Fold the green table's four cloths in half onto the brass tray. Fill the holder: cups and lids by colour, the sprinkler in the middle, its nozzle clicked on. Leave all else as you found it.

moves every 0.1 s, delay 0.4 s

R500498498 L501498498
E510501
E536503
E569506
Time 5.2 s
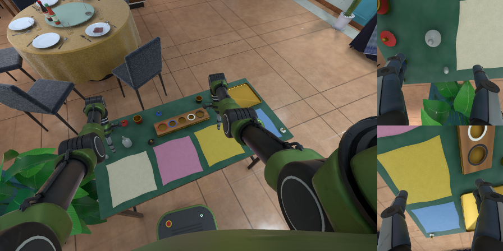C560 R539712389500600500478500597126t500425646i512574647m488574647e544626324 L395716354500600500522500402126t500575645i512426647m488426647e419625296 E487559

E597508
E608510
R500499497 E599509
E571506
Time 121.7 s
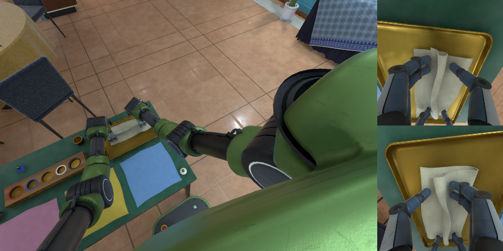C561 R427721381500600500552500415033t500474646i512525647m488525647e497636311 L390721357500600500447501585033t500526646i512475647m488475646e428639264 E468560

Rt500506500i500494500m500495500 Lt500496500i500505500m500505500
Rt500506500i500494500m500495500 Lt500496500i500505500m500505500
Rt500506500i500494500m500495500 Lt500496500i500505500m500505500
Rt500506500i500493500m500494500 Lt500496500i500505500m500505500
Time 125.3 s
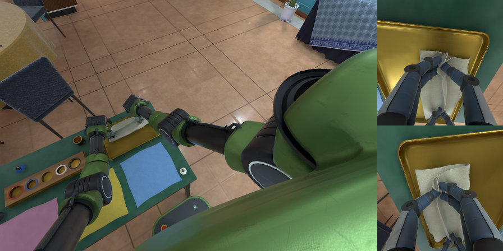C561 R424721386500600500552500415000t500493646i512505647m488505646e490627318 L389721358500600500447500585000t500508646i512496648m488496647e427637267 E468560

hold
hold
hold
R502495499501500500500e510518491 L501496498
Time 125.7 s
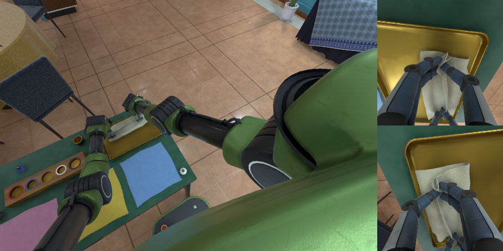C561 R423721388500600500552500415000t500493646i512505647m488505646e485618323 L389721358500600500447500585000t500508646i512496648m488496647e427637267 E468560

R503490497e519535481 L501491497
R505483493 L503485496501500501500
R507477489 L504480495
R508475487 L506478493
R508477485 L506478491500500500500
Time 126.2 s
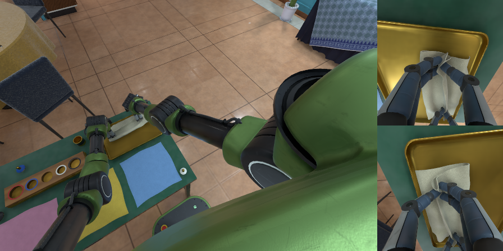C561 R423721388500600500552500415000t500493646i512505647m488505646e485618323 L389721359500600500447501585000t500508646i512496648m488496647e427637267 E468560

R509480484497500499500 L507481490498500499500
R510483483495500497500 L507484489495500497500
R511485482494500496500 L508486488494500496500
R512487481493500496500 L509487486493500496500
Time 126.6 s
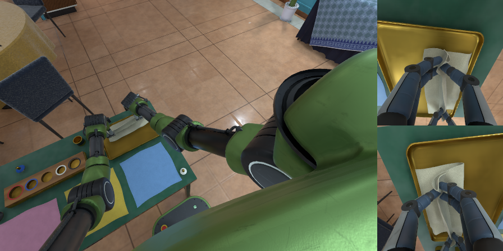C561 R424715385500600501552501415000t500493646i512505647m488505646e495633313 L390715357499600501447499585000t500508646i512496648m488496647e429640262 E468560

R512489479493500496500 L509489485493500496500
R513490479493500496500 L510490484493500496500
R513493478493500496500 L510493483493500496500
R513496479493500495500 L511495483493500495500
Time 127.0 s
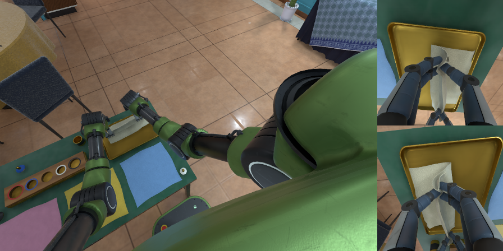C561 R428709380502600497552496415000t500493646i512505647m488505646e499638309 L392710354502600497447504585000t500508646i512496648m488496647e430642260 E468560

R513499478492500495500 L511498483492500495500
R513501478491500494500 L511501483491500494500
R513503479490500494500 L511504482490500494500
R513505479490500494500 L511505482490500494500
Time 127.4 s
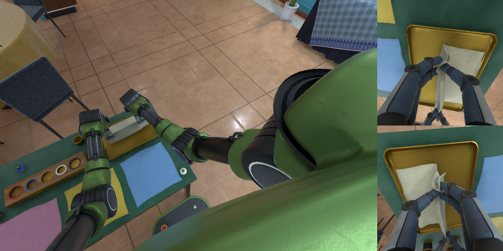C561 R432706373506599489552487416000t500493646i512505647m488505646e502641306 L395706349506599489448513584000t500508646i512496648m488496647e431643258 E468560

R514507479490500494500 L510506482490500494500
R513508479490500494500 L510508482491500494500
R512511480491500494500 L510511483491500495500
R511513482492500495500 L510513484492500495500
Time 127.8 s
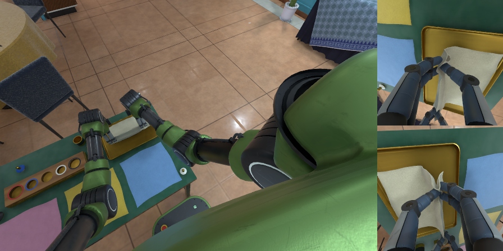C561 R436706366513597479551476417000t500493646i512505647m488505646e503642305 L399707343513597479449524582000t500508646i512496648m488496647e431643258 E468560

R510515484493500496500 L509514486493500496500
R508515487494500496500 L507515488494500496500
R506512491495500497500 L505512491495500497500
R504508494496500498500 L504509494
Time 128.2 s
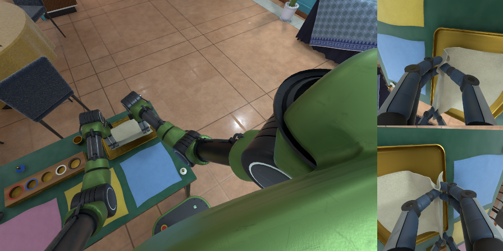C561 R440708360518594470549465420000t500493646i512505647m488505646e503642305 L402709337519594470451535580000t500508646i512496648m488496647e430643259 E468560

R502504496 L502504497498500499500
L502502498
hold
hold
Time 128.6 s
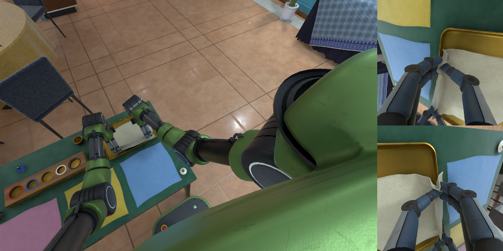C561 R443714354524589462547455424000t500493646i512504647m488505646e502642305 L405714333524589462453545576000t500508646i512496648m488496647e430642260 E468560

hold
L500499499
hold
hold
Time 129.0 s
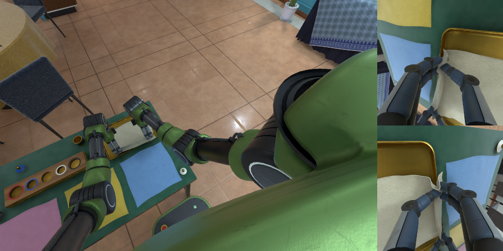C561 R444715353524588460547453425000t500493646i512504647m488505646e502642305 L406716332524588460453547575000t500508646i512496648m488496647e430642261 E468560

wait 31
Rt500520488i500485492m500488493 Lt500480488i500515491m500514492
Rt500498497i500506498m500507499 Lt500502497i500494498m500493498
Rt500478500i500526500m500523501 Lt500522500i500475499m500474500
Rt500471500i500524500m500530501 Lt500527501
Rt500473501i500524500 Lt500527501i500476501m500475501
Rt500486500i500514500 Lt500513500i500485500
Ri500508500
Rt500499500
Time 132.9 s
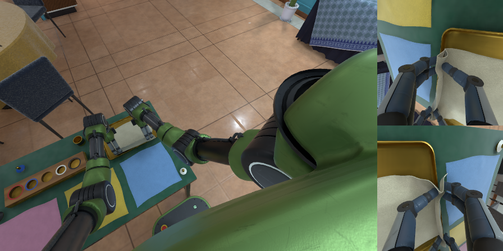C561 R444715353524588460547453425016t500483645i512517647m488516646e502642305 L406716332524588460453547575016t500518645i512484646m488484646e430642261 E468560

Ri500501500
hold
hold
hold
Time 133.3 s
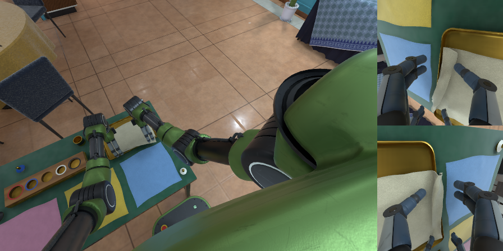C561 R444715353524588460547453425054t500463646i512535647m488535647e502642305 L406716332524588460453547575054t500536646i512465647m488465647e430642261 E468560

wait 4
R501496500501500501500 L500496500501500501500
R502492502503500501500 L500491500503500501500
R502485504505500502500 L499484501505500503500
R502480506507500504500 L498478502507500504500
R501482507510500506500 L497480503509500506500
R500488508512500507500 L496487504512500507500
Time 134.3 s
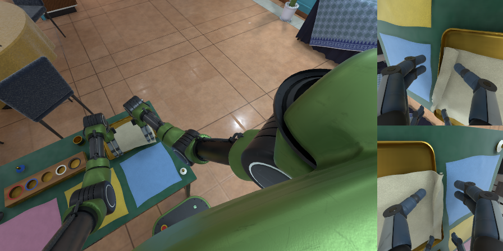C561 R444715353524589460547454425055t500463646i512535647m488536647e502642305 L405715332524589461453546575054t500536646i512465647m488465647e430642261 E468560

R499495509513500508500 L495494505513500508500
R497498510514500508500 L495498506514500508500
R496499510514500508500 L495499507514500508500
R496500510514500508500 L495500507514500508500
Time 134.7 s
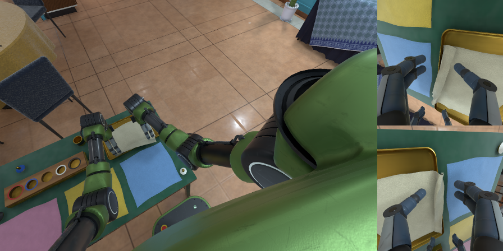C561 R444709356519593469549463421055t500463646i512535647m488536647e506645302 L404709333519593469451537579054t500536646i512465647m488465647e432645256 E468560

R496500511514500508500 L494501507513500508500
R496501510513500508500 L495501507513500508500
R496501508510500507500 L496501506510500507500
R497501506508500505500 L497501505508500505500
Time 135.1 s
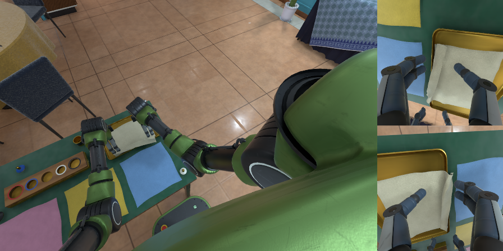C561 R443709360512598482551478417055t500463646i512535647m488536647e510648298 L402709336512598482449521583054t500536646i512464647m488465647e434649249 E468560

R498501504
hold
hold
L500500499
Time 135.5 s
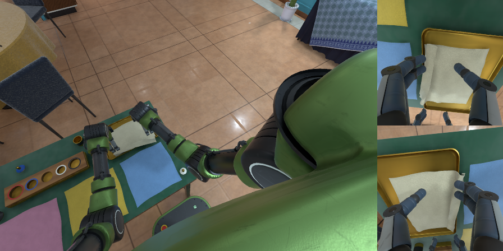C561 R441709364502600497552497415055t500463646i512535647m488536647e514651294 L400709339502600497447503585054t500536646i512464647m488465647e437651244 E468560

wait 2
R500501500t500506500i500494500m500494500 L500501500t500494500i500506500m500506500
R499502502t500512500i500488500m500488500 L499503501t500488500i500512500m500512500
R497505504499500500500t500512500i500488500m500488500 L499505502499500500500t500488500i500512500m500512500
R496506505498500499500i500492500 L498506502499500499500m500508500
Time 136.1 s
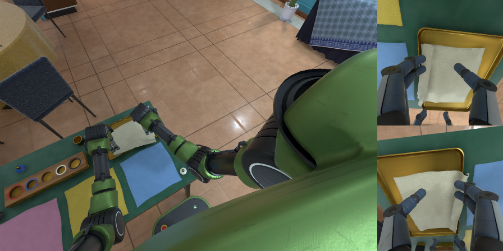C561 R440710365500600500552500415055t500463646i512535647m488536647e515651293 L400710340500600500447500585054t500536646i512464647m488465647e437652243 E468560

R496508506498500499500t500507498i500494498m500494498 L498507502498500499500t500493498i500506499m500506499
R496508506498500499500t500503500i500496500m500496500 L497508502498500499500t500497500i500503500m500503500
R497509505498500499500t500506499i500495499m500495499 L498509502498500499500t500494499i500505499m500505499
R497509504498500499500t500512496i500490497m500491497 L498510501498500499500t500488496i500510497m500510497
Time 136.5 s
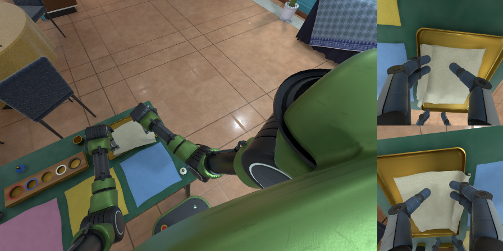C561 R439711366500600500552500415034t500474646i512525647m488525647e514651294 L399711340500600499447501585033t500525646i512475647m488475647e437651244 E468560

R497509503498500499500t500502500i500498500m500499500 L499510501498500499500t500498500i500502500m500502500
R498510502498500499500t500497501i500502501 L499510501498500499500t500503501i500499501m500499501
R499511501498500499500 L500511501498500499500m500496502
R500511500 L500511500
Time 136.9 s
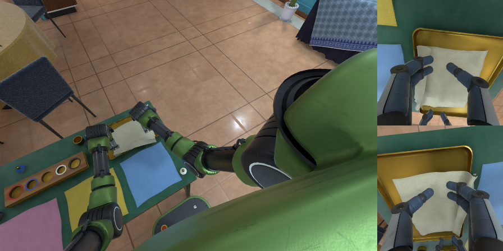C561 R438714368502600497552496415022t500480645i512519646m488520646e511649297 L398714341502600497447504585022t500520645i512480646m488480646e436650246 E468560

R500511500 L501510500
R500509500499500500500 L501509499
R500507499 L501507499500500500500
R500504499 L500505499
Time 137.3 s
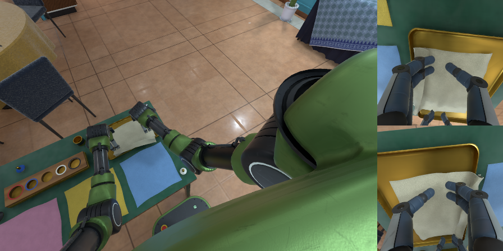C561 R437718369503600494552493415022t500480645i512519646m488519646e509647299 L398718342503600494448506585021t500520645i512481646m488481647e435649249 E468560

hold
hold
R501500499
L501499499
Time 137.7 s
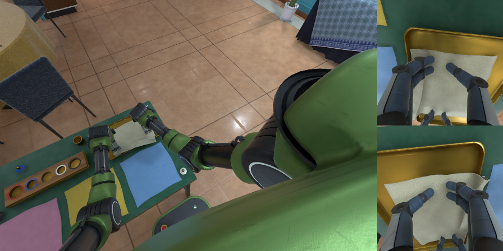C561 R437721369504600493552492415023t500480645i512519646m488519646e507646301 L398721342503600494448507585022t500520645i512481646m488481647e434649250 E468560

hold
hold
hold
Rt500500501
hold
Rt500499501
hold
R501501499
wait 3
R501500499
L501500499
L501501499
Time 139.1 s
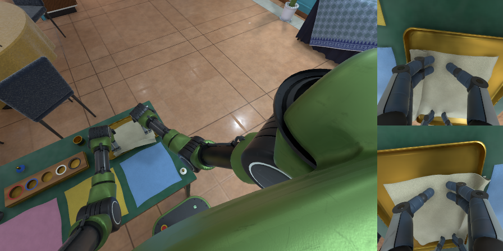C561 R437721369503600493552493415022t500480646i512519646m488519646e507646301 L398722342503600494448507585022t500520645i512481646m488481647e434648250 E468560

Rt500498500 L501502499
hold
Lt500501501
L501501499499500499500
Lt500502501
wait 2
Rt500489500i500509500m500509500 L501501499t500511501i500491500m500492500
Rt500478500i500518500m500518500 Lt500522500i500483500m500483500
R500500500t500475499i500517500m500517500 L500500500t500528500i500482500m500482500
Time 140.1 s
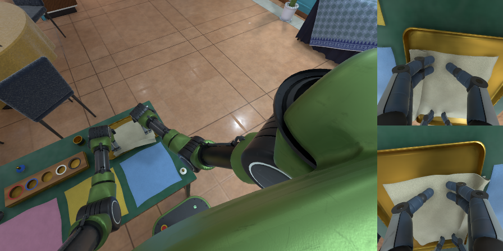C561 R437722369504600493552493415023t500479645i512519646m488519646e507646301 L398722342504600494447507585021t500520645i512481646m488481647e434648251 E468560

R500500501t500479499 L499501501500500500500t500525499i500488500
Rt500486499m500505500 L498501502t500518499
R499500501501500500500t500493499 L498501503t500511499
R499500501t500503501i500497500m500497500 L498500503500500500500t500505500i500501500m500501500
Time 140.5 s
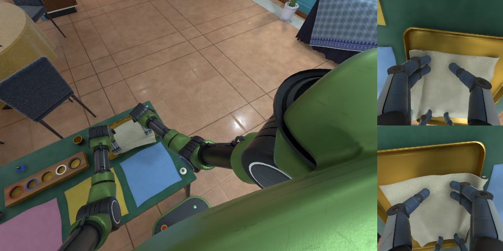C561 R437721369503600493552493415046t500466645i512530647m488530646e507646301 L398722342504600494448507585042t500530645i512471647m488471647e434648251 E468560

Rt500514500i500492499m500492499 L499500503t500490500i500506499m500506499
R500500501t500507501i500501500m500501500 L499500502t500479499i500512498m500512498
Rt500506500 L499500502501500500500t500472497i500516497m500517497
R500500501501499500500t500502501 L498500502t500497501i500494501m500495501
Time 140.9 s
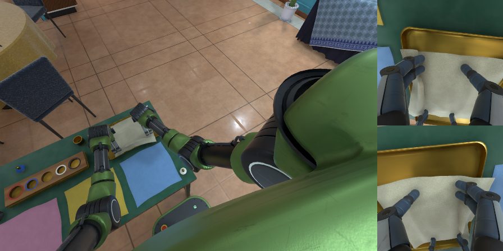C561 R437721369503600494552493415070t500450644i512537646m488537646e507646301 L397722343504600494447507585071t500550644i512463647m488462647e434648251 E468560

Rt500502501 L498500503
R500501501 L498500503
L499501502500501501500t500506501m500494500
R500500501 L499502502t500505501
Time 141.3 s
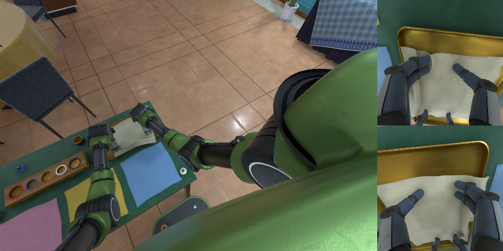C561 R436721370503600495552494415060t500460645i512536646m488536646e507646301 L397722344503600495447506585037t500529643i512475645m488475645e433647252 E468560

hold
L500501501500500500500t500505501
hold
R500501500 Lt500505501
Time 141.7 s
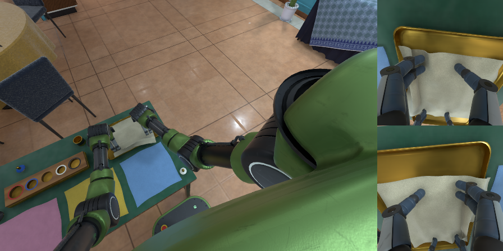C561 R436721371503600496553495415059t500462645i512538646m488538646e506646302 L396722345503600495448505585057t500537645i512462647m488463647e432647253 E468560

hold
Rt500499500 L500502499t500504500
Rt500498500
R500501500500500500500
R500501499501501500500 L500502499500500500500
R501502499502501501500 L501503498501500501500
R501502498t500498501
R501503498502500502500 L501503498502500501500
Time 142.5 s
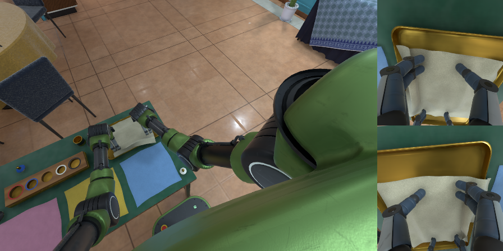C561 R436722371503600496553495415058t500462645i512538646m488538646e506645302 L395722346502600496448504585060t500539646i512462647m488462647e432647254 E468560

Rt500498501 L501502498
R501502498501500501500 L501502498
Rt500498500 L500503498500499500500t500501500
R501502499500500500500 L500503499
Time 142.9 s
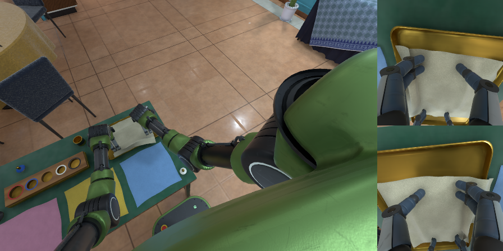C561 R436722371502600498552497415059t500461645i512538646m488538646e507646301 L395722346501600498448503585061t500540645i512462647m488462647e433647253 E468560

Lt500500501
L501503498500500500500t500499500
L501503498
Lt500499500
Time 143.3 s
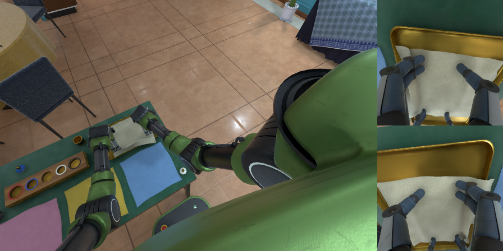C561 R436722371500600500552500415060t500461646i512538646m488538646e508647300 L395722346501600499448501585062t500541646i512462647m488462647e433648252 E468560

hold
Ri500501500 Lt500498500
Rt500508500i500492500m500492500 Lt500492500i500508500m500508500
Rt500512500i500488500m500488500 Lt500488500i500512500m500512500
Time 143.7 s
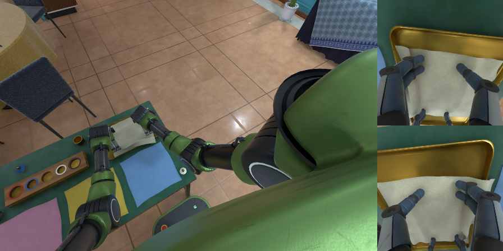C561 R436722371500600500552500415060t500460646i512537646m488538646e508647300 L395722346501600499447501585062t500541646i512462646m488462646e433648252 E468560

Rt500512500m500488500 Lt500488500i500512500m500512500
Rt500512500i500488500m500488500 Lt500488500i500512500m500512500
R501503499t500512500i500488500m500488500 Lt500488500i500512500m500512500
Rt500505499i500497500m500497500 Li500507500m500507500
R501502499t500515495i500490497m500489497 Lt500490497i500507498m500507498
Rt500523490i500483494m500483494 Lt500481492i500514495m500514495
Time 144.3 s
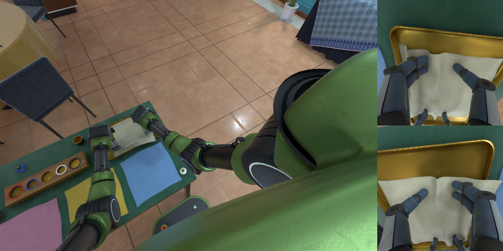C561 R436722371500600500552500415042t500469646i512529646m488528646e508647300 L395722346501600499447501585044t500532646i512471646m488471647e433648252 E468560

Rt500523490i500482494m500482494 Lt500477489i500518493m500519493
R500500500t500514494i500487496m500487496 Lt500483493i500514496m500514496
R500500499t500506499i500493499m500493498 L501501499t500489496i500510497m500509497
R501501499t500502501i500497500m500495499 Lt500492498i500507499m500506499
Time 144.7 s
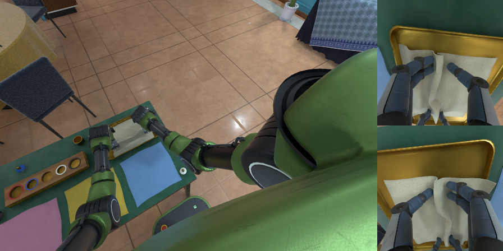C561 R436722371500600500552500415022t500480644i512519646m488519646e508647300 L395722346501600499447501585023t500521645i512481646m488481646e433648252 E468560

R501502499t500500501i500499500m500498500 L500503498t500497500i500502500m500502500
Rt500498502i500500501m500499501 L500503498t500500501i500500501m500500501
Rt500497502i500501501m500500501 Lt500501502i500499502m500498502
Rt500496503i500502502m500501502 Lt500502502i500497503m500497503
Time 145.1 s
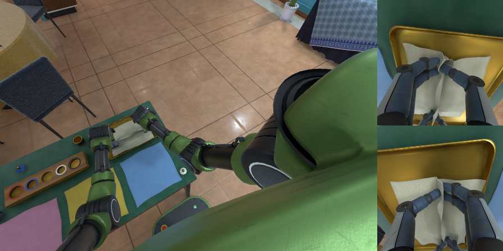C561 R436723370500600499552499415000t500493640i512509643m488509643e508647300 L396722345501600499447501585000t500508640i512492642m488493642e433648251 E468560

R501503499m500502501 Lt500503502m500496503
Rt500497502i500503502
R501503499m500502501
Li500496502
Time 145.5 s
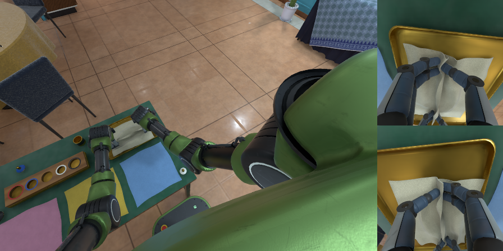C561 R436723371500600499552499415001t500491642i512509644m488509644e508647300 L396723346501600499447501585000t500510642i512492643m488493643e433648252 E468560

R501502499t500496501m500502501 Lt500503502
Lm500497502
Ri500503501m500502501
Rt500497501
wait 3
L501503498
hold
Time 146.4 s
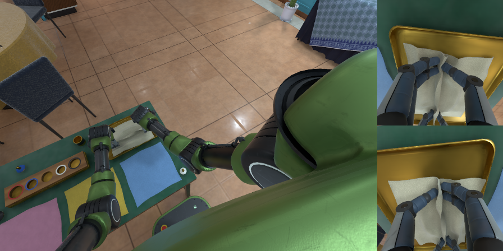C561 R436722371500600500552500415006t500488644i512510645m488511645e508647300 L395722346501600499447501585003t500511644i512491645m488491645e433648252 E468560

hold
Rt500500501i500501501m500500501 Lt500501500i500499501m500499500
Rt500507498i500495499m500495499 Lt500493497i500504499m500505498
Rt500515493i500489495m500488495 Lt500485493i500511496m500511496
Rt500521489i500484493m500484493 Lt500480489i500515493m500515493
Rm500485493
Lt500482490m500513494
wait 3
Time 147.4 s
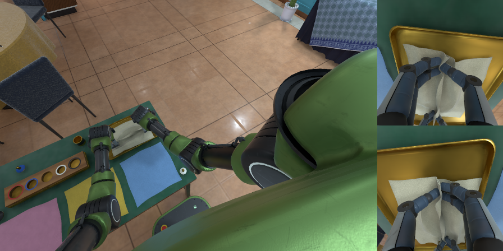C561 R436722371500600499552499415000t500493642i512507644m488508644e508647300 L396723346501600499447501585000t500507643i512494643m488495644e433648252 E468560

R501496499 L501497499
R501491499 L502491499500500501500
R500482499501500500500 L502483500501500501500
R499476499 L501476501
R498472500i500486494 L500472502
R498471502 L499471503
R497471504 L497471505
